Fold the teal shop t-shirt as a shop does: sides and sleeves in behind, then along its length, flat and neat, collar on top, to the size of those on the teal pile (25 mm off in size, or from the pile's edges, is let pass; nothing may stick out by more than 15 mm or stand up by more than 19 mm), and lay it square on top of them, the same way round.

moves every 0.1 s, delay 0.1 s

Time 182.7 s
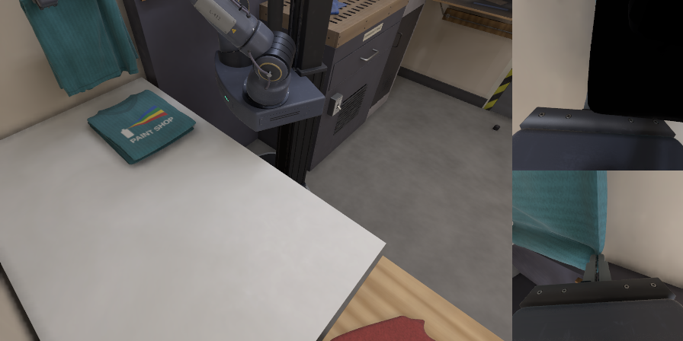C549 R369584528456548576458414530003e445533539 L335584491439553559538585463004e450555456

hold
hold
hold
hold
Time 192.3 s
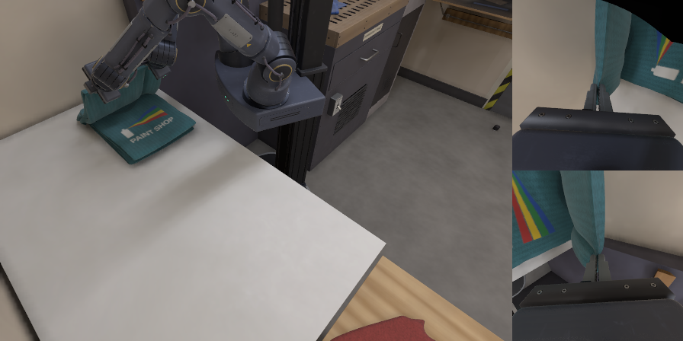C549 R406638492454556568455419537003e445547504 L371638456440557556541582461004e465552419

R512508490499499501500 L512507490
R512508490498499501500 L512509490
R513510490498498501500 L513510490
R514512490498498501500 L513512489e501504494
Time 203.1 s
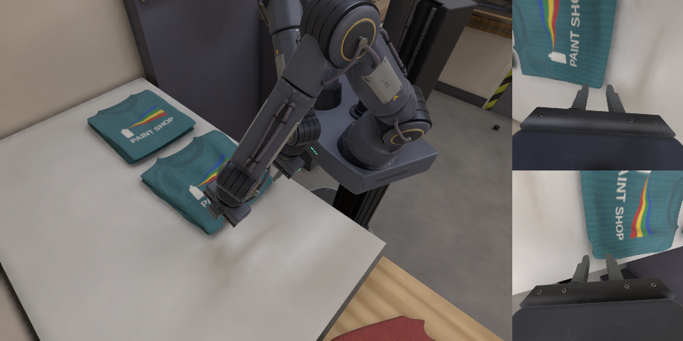C549 R509669394475594522432467565031e513555429 L474669357476594523568534435032e530550363

L501500500
hold
hold
hold
R500500501
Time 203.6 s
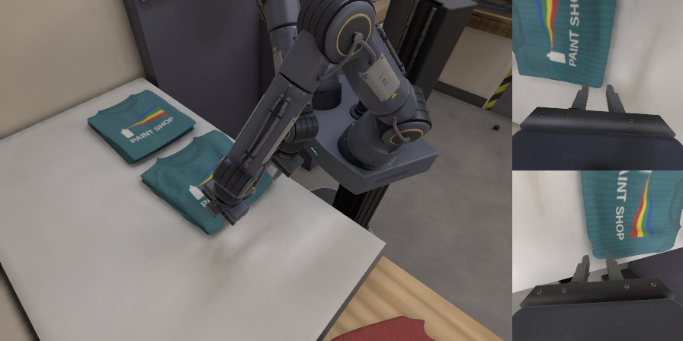C549 R509669394476595522431467565031e512554431 L474669357477595522569532435032e529550366

L500499502
R500500502
hold
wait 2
B501496500
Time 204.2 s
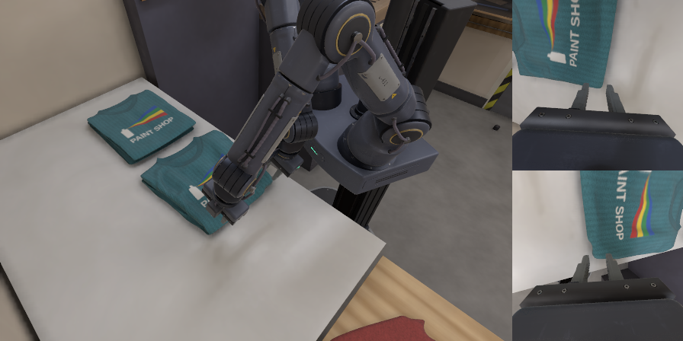C549 R509669394476595522431467565031e511554431 L474669357477595522569532435032e529550366

B502486500
B505472501
B507459501
B509448501
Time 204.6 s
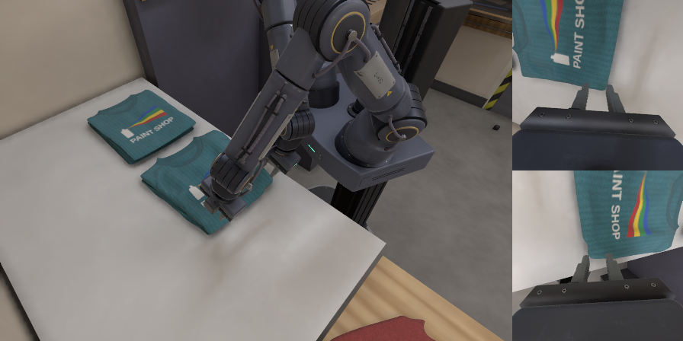C549 R506669398476594522431467565031e509554436 L472669362476594523569533435032e526550371

B510442501
B510441501
B509446501
B508452500
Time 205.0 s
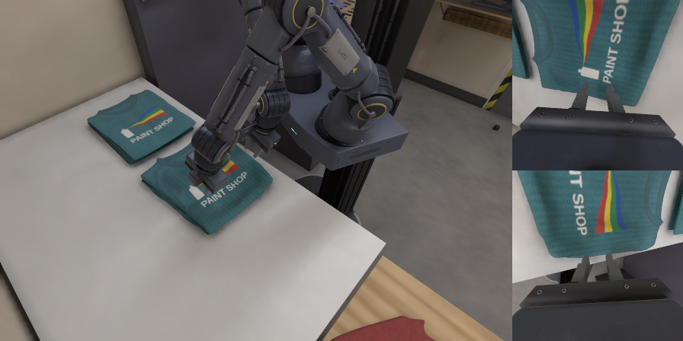C549 R494669420476595522431468565031e496554456 L459669383477595522569532435032e514550392

B506464500
B504477500
R502499498500500500500
hold
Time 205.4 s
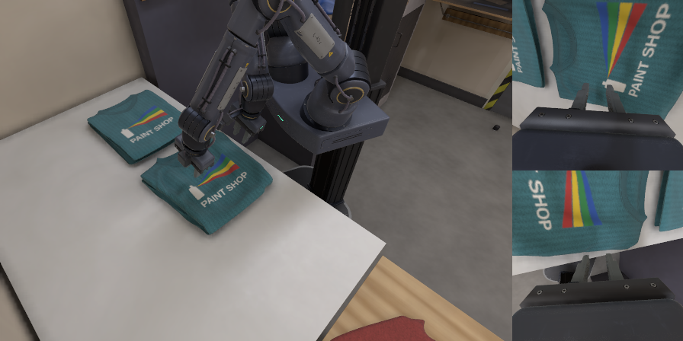C549 R485669434476595522431468565031e488554470 L451669397477595522569532435032e506550406

hold
hold
hold
hold
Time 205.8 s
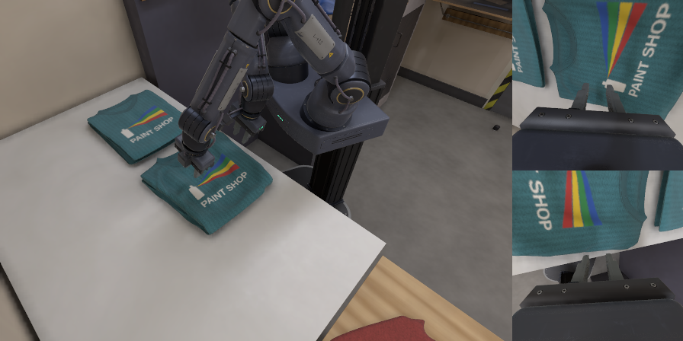C549 R486669433476595522431468565031e488554471 L451669396476595522569532435032e505550406

hold
hold
R496500507498500498500 L490499503498500498500
R490500513496500496500 L480500505496500496500
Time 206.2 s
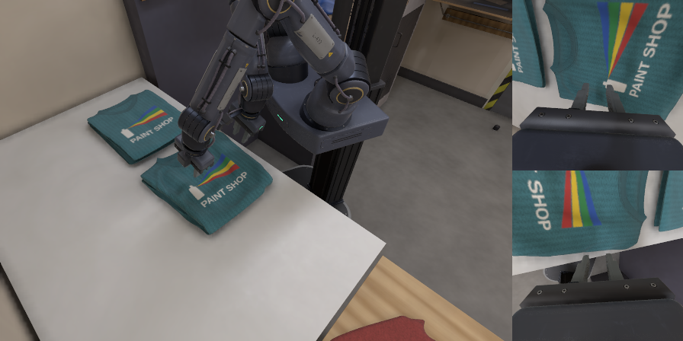C549 R486669433477595522431468565031e488554471 L451669397477595522569532435032e505550406

R485501518495500495500 L471501508495500495500
R485502519495501494500 L469501508494500495500
R485502520495501494500 L468502507494501494500
R484503520494500494500 L467502507494501494500
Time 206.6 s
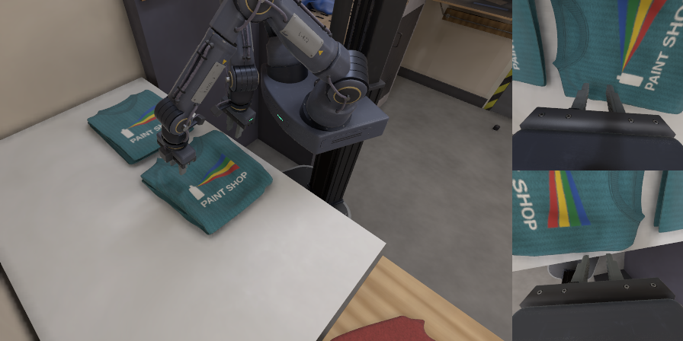C549 R479670441484598515429479567031e481552479 L438670399484598515571522433032e497555416

R484504520494500494500 L468503507494500495500
R484504519495500495500 L469504506495500495500
R485505517496500496500 L473505505496500495500
R486507516497500496500 L475506504496500496500
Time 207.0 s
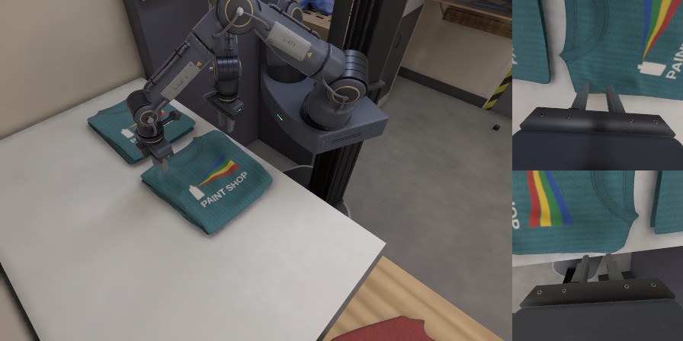C549 R472672449492599507428490568031e474550491 L424672402493599507572510431032e488567425

R488509515497500496500 L478508504496500497500
R490509513497500497500 L480510504497500498500
R491510511497500498500 L483511503497500498500
R492510509498500498500 L487510502498500498500
